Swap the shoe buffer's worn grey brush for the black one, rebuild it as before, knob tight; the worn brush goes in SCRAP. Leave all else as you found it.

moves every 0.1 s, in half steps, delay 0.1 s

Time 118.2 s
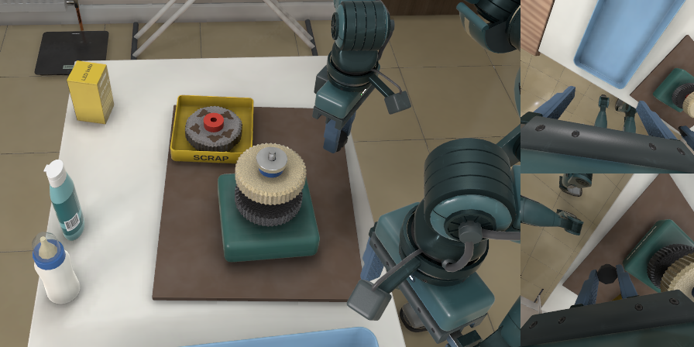C550 R537671410500600500446500416032e538615484 L540640317499600499459500591110e614600308

R480460483500464500500
R478462482500464500500
R476466482500464500500e500486477
R473468479500464500500
R470470477500462500500
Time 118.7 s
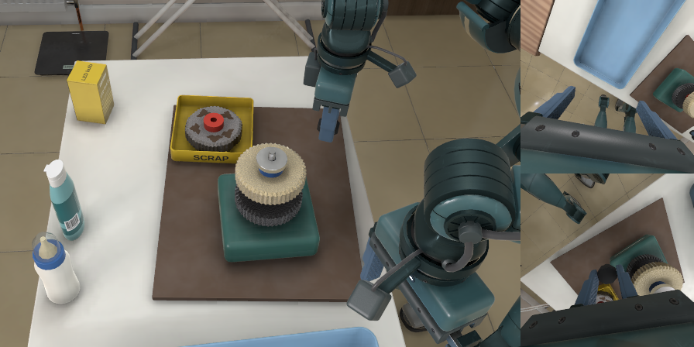C550 R532660405500600500476500403032e538612479 L540640317499600499460500591110e614600308

R470474477500462500500
R468476475500464500500
R467478474500464500500
R467480474500464500500
R466482475500464500500
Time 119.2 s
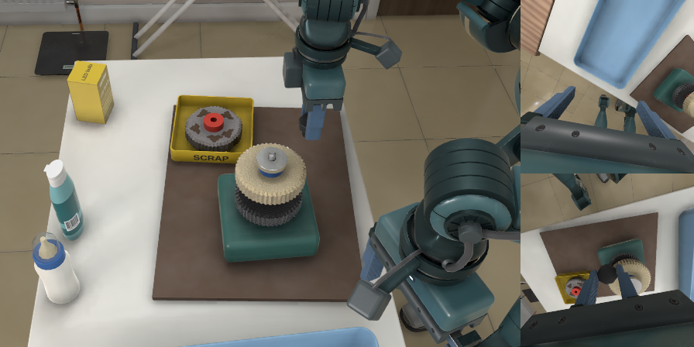C550 R524653399500600500510500401032e537611471 L540640317499600499459500591110e614600308

R466482472499462501500
R466482472499462501500
R466484472500464500500
R467490474500466500500
R476502479500478500500
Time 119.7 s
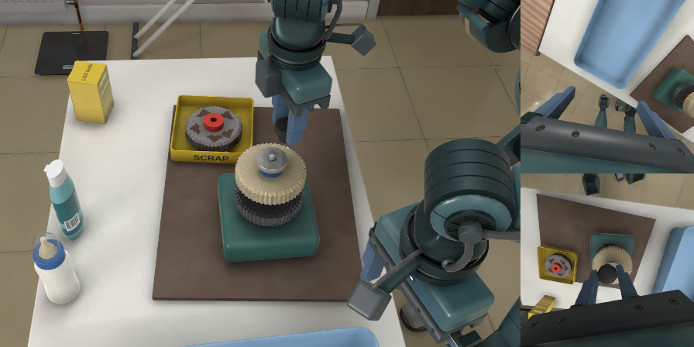C550 R515648392500600500543500410032e537611461 L541640317499600499459500591110e614600308

R484510488
R491512494
R499510499
R500506500
hold
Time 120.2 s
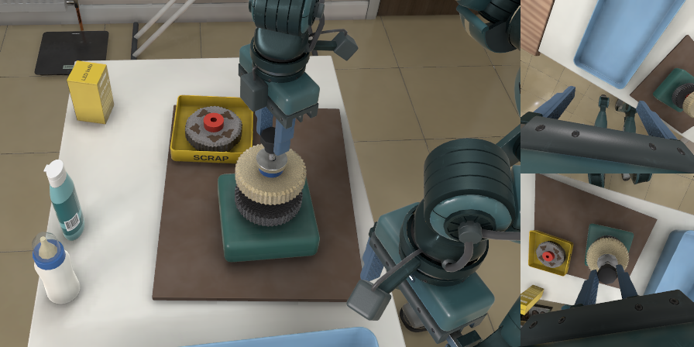C550 R511649388500600500551500414032e537612456 L540640317499600499459500591110e614600308

hold
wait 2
R500502500
R501506501
R501510501
R500510500
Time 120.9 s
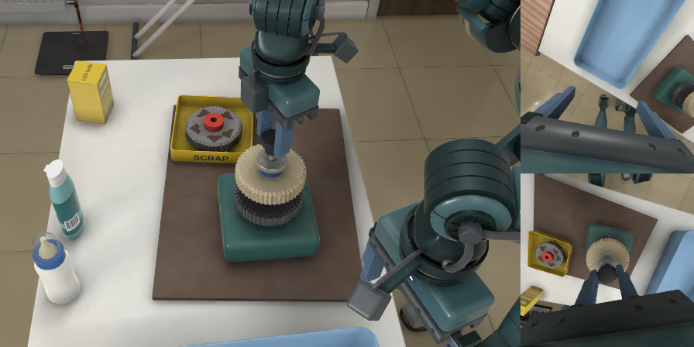C550 R511650388500600500551500414032e537613456 L540640317499600499459500591110e614600308

R500510500
R500510500
R500510500
R500510500
R500510500
